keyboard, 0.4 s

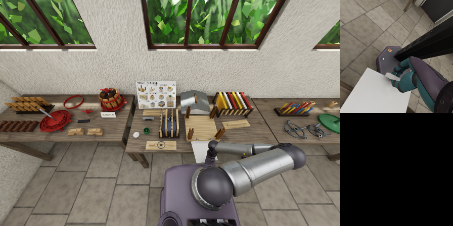R 310 965 250, -2 95 32, 4 32 -95, 10, tips 13 34 124, 24 58 125, 6 60 125, -10 43 56, -22 42 51. Base. Head 0 52. Camera 1758, 0 79 62, 100 0 0

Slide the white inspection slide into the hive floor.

> d9 r1 s7 q1 x10 thumb 1 0 0 middle 0 -1 0
